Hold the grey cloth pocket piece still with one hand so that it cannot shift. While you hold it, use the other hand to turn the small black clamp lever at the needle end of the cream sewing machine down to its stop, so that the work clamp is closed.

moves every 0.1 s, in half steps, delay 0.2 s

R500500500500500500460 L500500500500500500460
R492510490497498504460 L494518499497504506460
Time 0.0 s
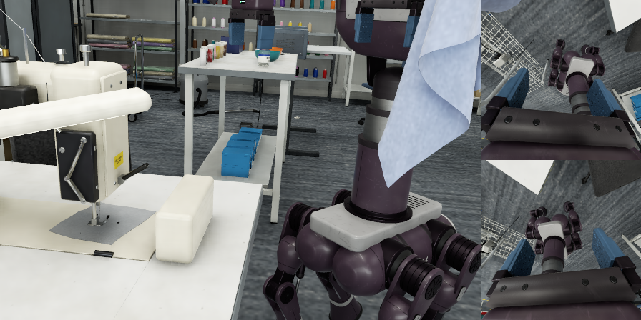C518 R508519526500600500439500579094e466480602 L567511463499600500440499580094e636447414

R477526478493494507460 L486546500492508513460
R465540466488492510500 L480572499489514518500
R458546458485490514460 L476582500486516524460
R457548454483490515460 L476586500485518526460
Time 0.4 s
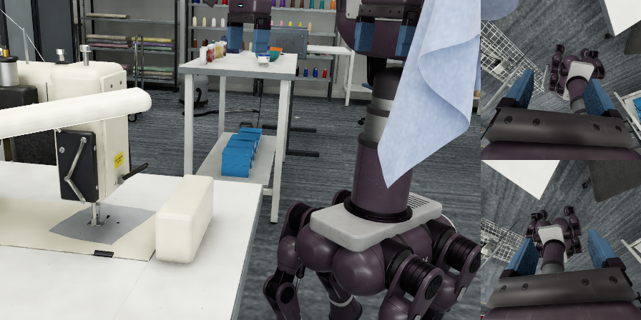C518 R504524522496600495436501577065e466482601 L565519463492600496444499583066e634451412

R459548454483490515469 L475586502485518528460
R457548454483490515500 L473588501485518528463e479566494
R457550456485490514500 L473588501485516528500
R460544461485490514500 L475578502486516524500
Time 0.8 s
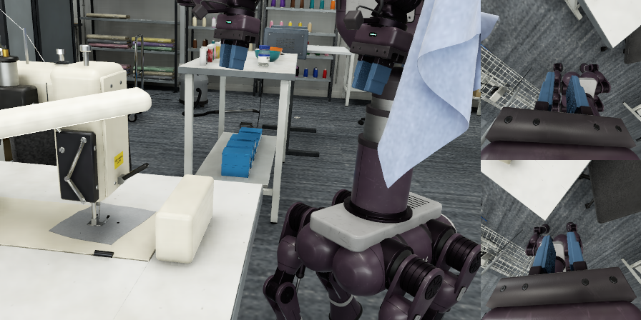C518 R496534513486598484431502572020e467488600 L559536463473595488455498589008e629464411

R467536466488492512500 L482566501488514520500
R479522478490494508500 L488542500492508513500
R490510490 L496520499
hold
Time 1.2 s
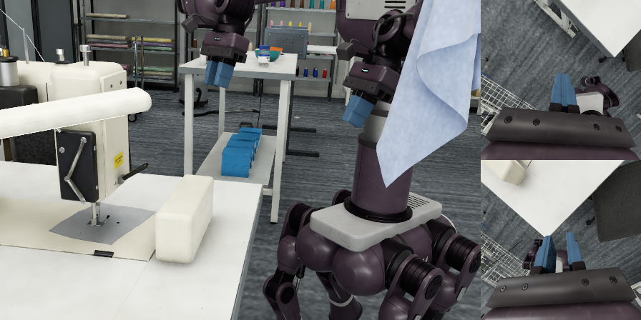C518 R489541505480595474426503568020e467492599 L555550463458589483463500593000e627476410

hold
hold
L500500500
hold
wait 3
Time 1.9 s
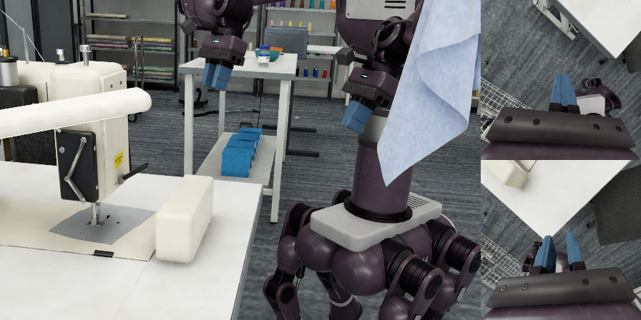C518 R489541505480594474426503568020e467492599 L555550463458589483463500593000e627477411

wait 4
Le508510499
Le520532501
Le530548503
Le534556506
Le533558508
Le533560510
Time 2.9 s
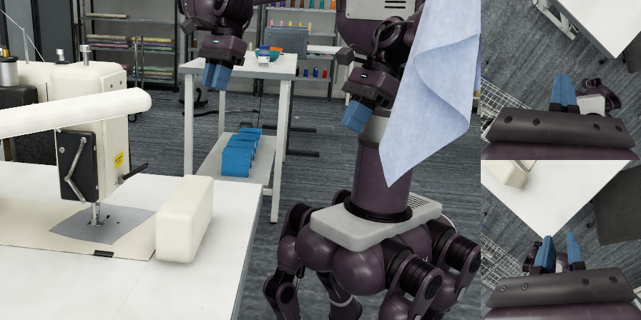C518 R489541505480594474426503568020e467492599 L555550463458589483463500593000e632485411

Le530560513
Le530562515
Le529562519
L500502502e527568523
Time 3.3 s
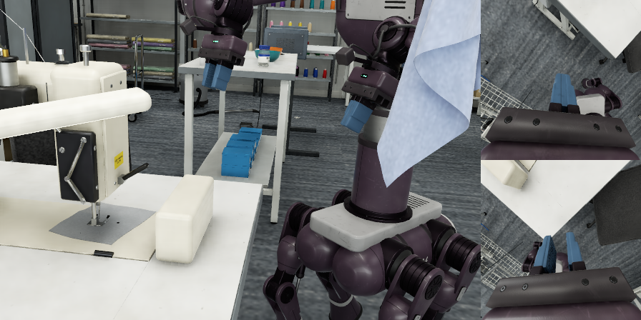C518 R489541505480594474426503568020e467492599 L555550463458589483463500593000e638497414

Le526566525
Le525568529
Le525568533
Le524572537
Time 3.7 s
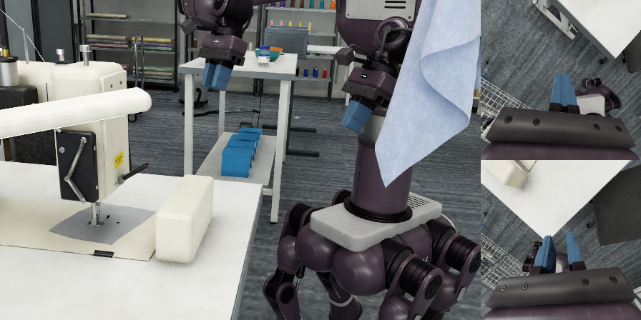C518 R489541506480594474426503568020e467492599 L555550463458589483463500593000e644510419

Le519576542
L500502500500500500500e518574546
Le515574551
Le511572555
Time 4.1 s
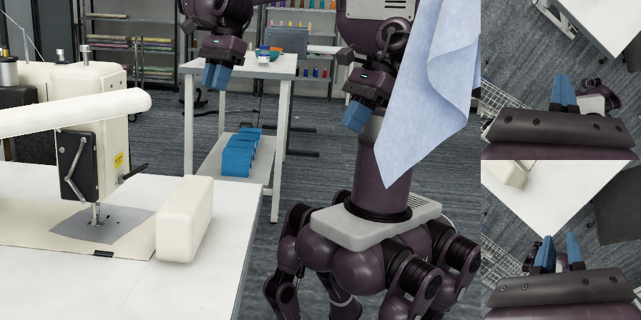C518 R489541505480594474426503568020e467492599 L555550463458589483464500593000e648525427

Le508574560
Le503572565
L500500502500500500500e500570569
Le496566572
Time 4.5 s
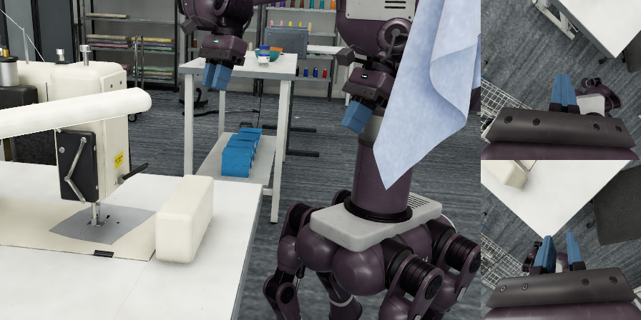C518 R489541505480594474426503568020e467492599 L555550463458589483464500593000e650540439

Le493562576
Le488558579
Le484554582
Le479552584
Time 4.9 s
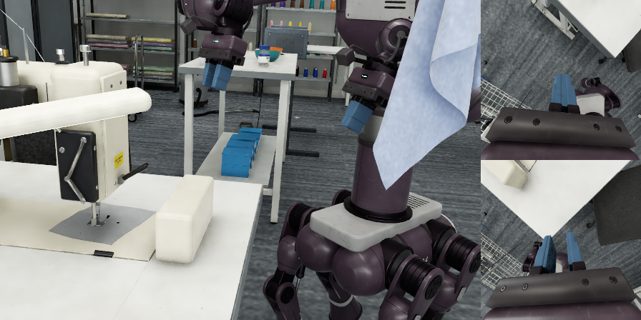C518 R489541505480594474426503568020e467492599 L555550463457589483464500593000e648552454

L500500502e477546583
L500500502500500500500e473540585
Le471534586
Le467530584
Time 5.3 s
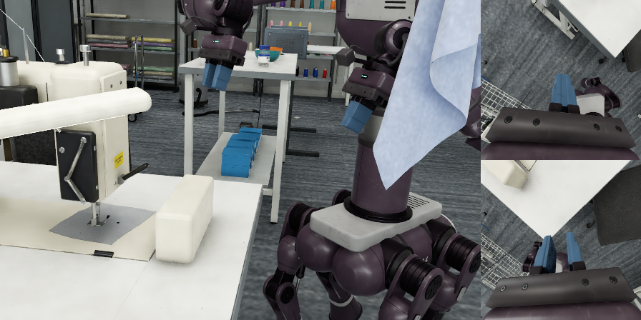C518 R489541505480594474426503568020e467492599 L555550463457589483464500593000e644562471

L500502500e476518557
hold
hold
hold
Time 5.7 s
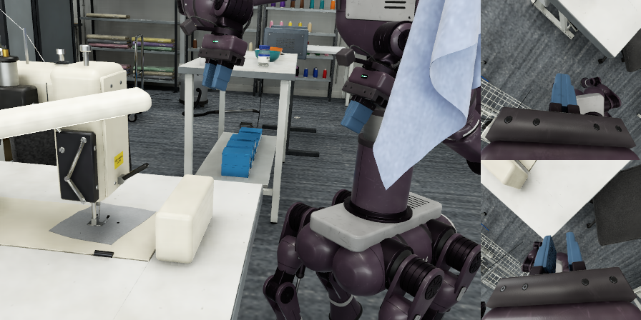C518 R488541506480594474426503568020e467492599 L555550463457589483464500593000e640566483

hold
R486516485498498502500 L468500495500504502500
R473534469493496505500 L435500489499510504500
R461550457490494508500 L406500482499514504500
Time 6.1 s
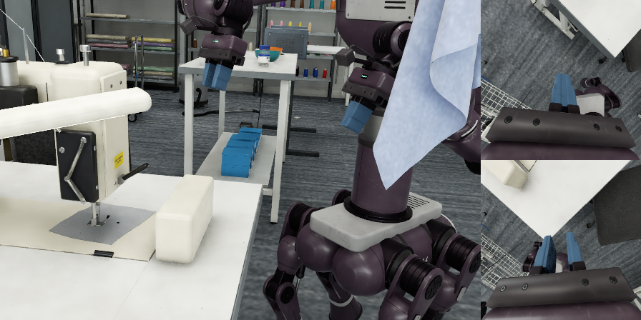C518 R488542505479594473426503567020e467493599 L553550463457589483464500593000e638566483

R456554452490492510500 L394500480499516506500
R456554448488492510500 L390500479499516508500
R457556446488492510500 L388502477499516508500
R455558445488492510500 L388502477501516508500
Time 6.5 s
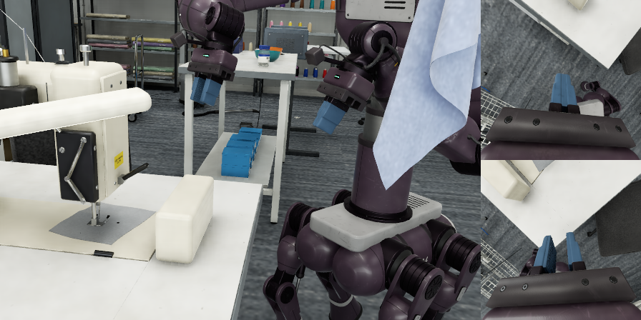C518 R480551496476591467423502564020e469499594 L536550459453587487473500596000e623563476

R455556445490494510500 L389502475501518508500
R459556446490494508500 L391502475499518508500
R459556444490494508500 L391504473499516508500
R459556442490494508500 L389506473499516508500
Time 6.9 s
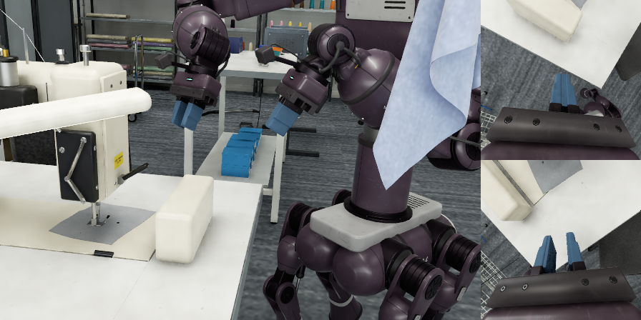C518 R470564484471586459420502560020e472505587 L510551454447585493486499599000e608558470

R460556440490494508500 L390506469499516508500
R462556441491494507500 L392508467499518508500
R464556441493496507500 L394510467501518506500
R466554439493496505500 L394510466501518506500
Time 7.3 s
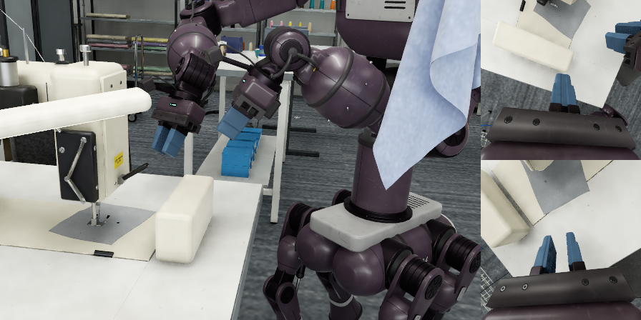C518 R463574473469583453418501557020e477511577 L490552449443582498496500600000e592549465

R470550438495496505500 L399512462499516506500
R475544445 L415514465499514506500
R482534454 L434512470499510506500
R487524469498500502500 L455508478499508504500
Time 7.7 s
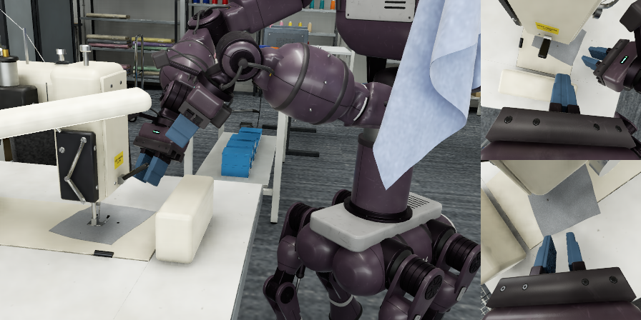C518 R456585461467580449416500554020e484516563 L469554442441580505508500600000e577535462

R493514481 L472506485
R497506491 L487504492
hold
hold
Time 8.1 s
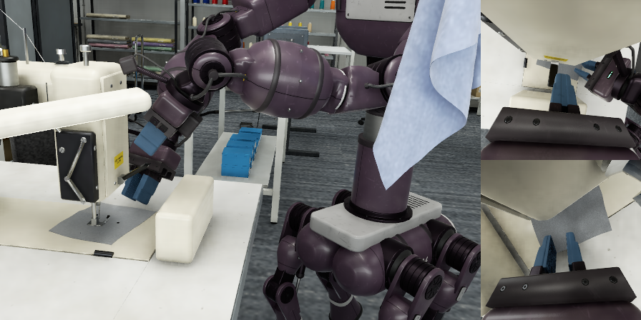C518 R453589455467579448416500554020e489517556 L460556438440579508513500599000e571529461

R500500500
R498502498 L500500500
R496504485
R496506475
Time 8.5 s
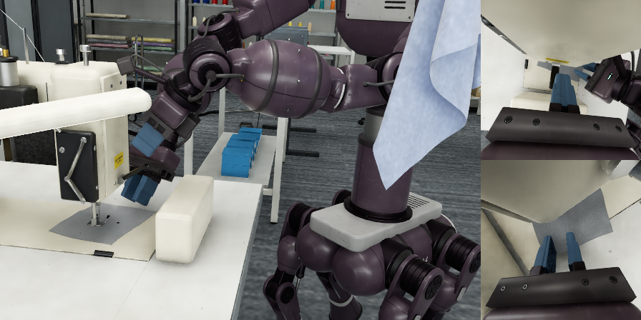C518 R453589455467579448416500554020e489517556 L460556438439579508513500599000e571529461

R498508477
R499512492500500498500
R500516502
R500516502
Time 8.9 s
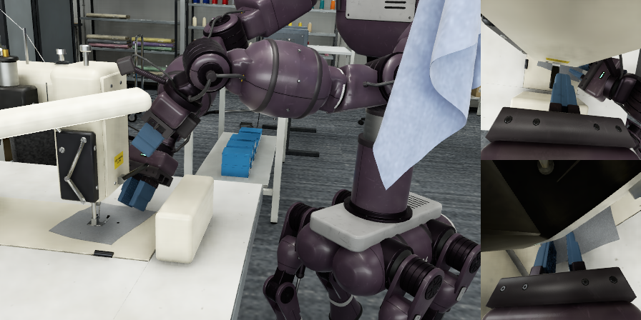C518 R453591451467579448416500554020e494518550 L460556438439579508513500599000e571529461

hold
hold
hold
hold
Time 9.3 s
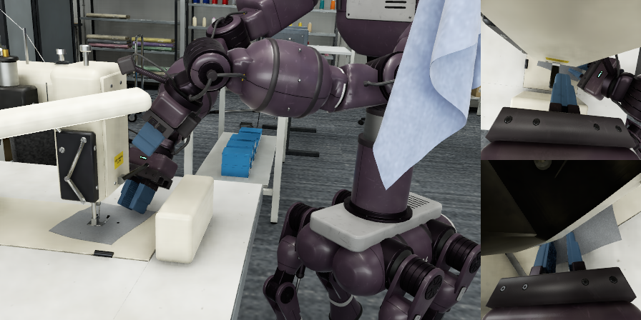C518 R453592451467579448416501554020e495518549 L460556438439579508513500599000e571529461

L487504492
L478510484502500502500
L482518487
L495526493
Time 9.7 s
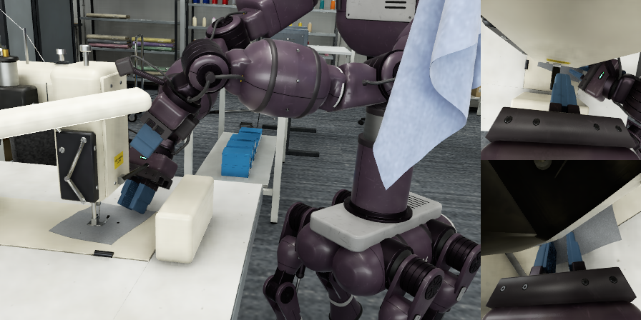C518 R453592451467579448416500554020e495518549 L458556436439579508513500599000e568526461

L505530497
R500508500 L509534497
L508540499
L504542499
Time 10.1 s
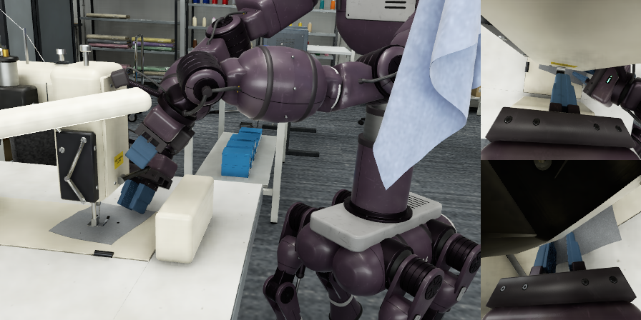C518 R453592451467579448416500554020e495518549 L459563435438578508513500599000e568527462

R500506502 L500538500
L500532500
L498524500
L498518500
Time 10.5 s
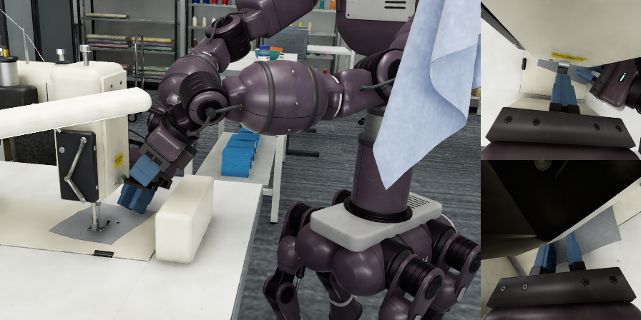C518 R452592451467579448416501554020e494518549 L459570435439578508513500599000e568527463

R502508502
hold
R500508500
hold
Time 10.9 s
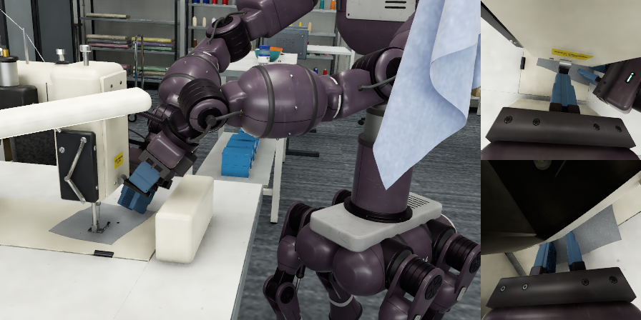C518 R453592451467579448416500554020e495518549 L459571435439578508513500599000e568527463

hold
R500502500 L504490501
R500494502 L512472500500500498540
R502480511 L528450503500500498540
R504466525500500502540 L543440507498500500540
R510454546500500500540 L555446513500500500540
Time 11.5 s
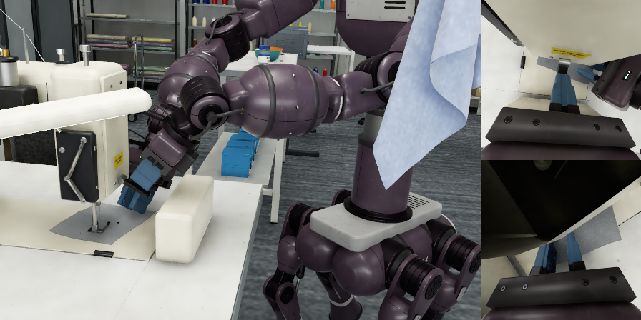C518 R453590452467579448416500554020e492517551 L461566435439579508513499599000e572530462

R513448563500500500540 L554452517500500500540e549542500
R515444576500500500540 L553458519500500500540
R520444583500500500540 L553462523500502500540
R522454573500500500540 L547472520500502500540
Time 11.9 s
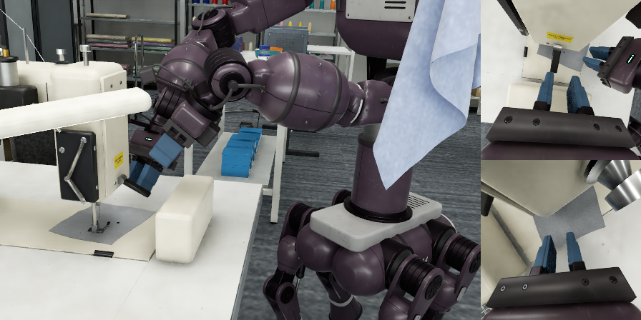C518 R455580464467579448416500554033e480512569 L473556439439579508513500599046e582539461

R519470556500498498540 L532482514502500500533
R511486532500498498534 L519492507
R504494515
hold
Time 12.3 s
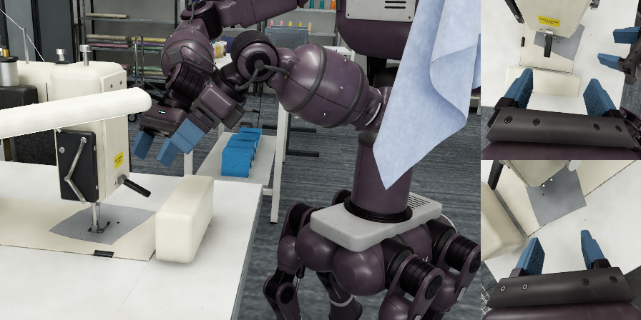C518 R459573476467579448416500554064e474509583 L480551442439579508513500599094e588543461

hold
hold
L500500502
hold
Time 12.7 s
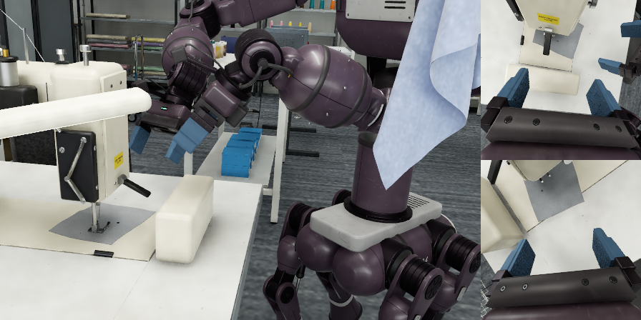C518 R459573476467579448416500553094e474508583 L480551442439579508513500599094e588544461

R500500500
hold
hold
hold
hold
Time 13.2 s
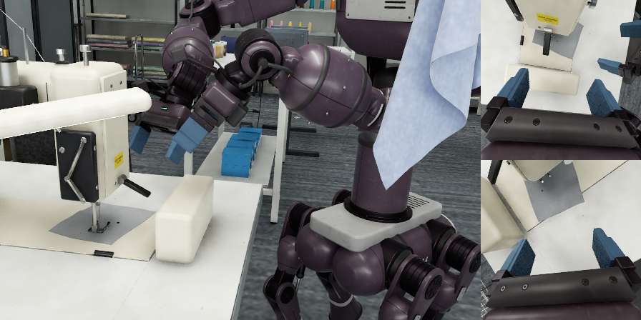C518 R459573476467579448415500553094e474508583 L480551442439579508513500599094e588544461

hold
hold
hold
hold
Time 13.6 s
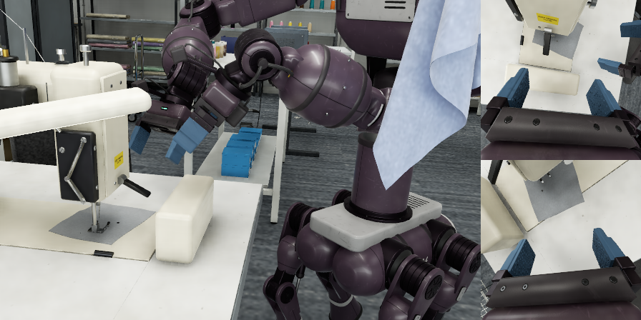C518 R459573476467579448415500553094e474508583 L480551442439579508513500599094e588544461

done
